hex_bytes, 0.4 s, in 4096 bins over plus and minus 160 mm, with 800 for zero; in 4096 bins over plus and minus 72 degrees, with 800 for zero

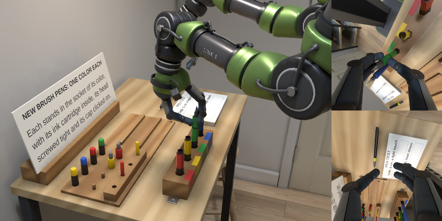R 54 446 1157, 0 100 -1, 100 0 -8, 30, tips 0 -24 145, 12 23 147, -12 23 146. L 70 466 831, 48 88 3, -87 48 -5, 8, tips 0 10 144, 12 -15 147, -12 -16 146. Base. Camera 585, 0 47 88, 100 -1 0

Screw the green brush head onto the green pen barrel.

808802803800800800C288008008008008008008008008007DA7FB8107FB972AAAEF880086D82280079482D80078B82C800800800
